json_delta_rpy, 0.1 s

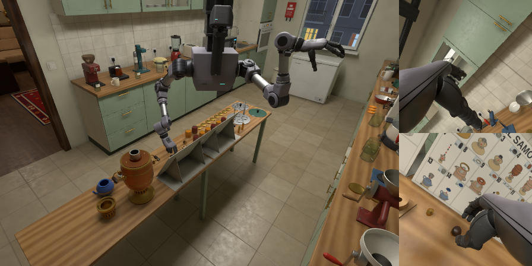R 120 -296 62, 0 0 -100, 71 71 0, 42, tips 15 18 124, 23 75 125, 5 76 125, -11 40 66, -27 38 60. L 511 433 867, 27 67 -69, -50 -51 -69, 96, tips 15 12 123, 26 -105 124, 5 -106 125, -16 -106 122, -40 -102 103. Base. Camera 1431 -247 1117, -83 10 -55, 10 99 4

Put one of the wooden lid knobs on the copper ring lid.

{"right": {"position": {"x": -0.1, "y": -0.1, "z": -4.7}}}
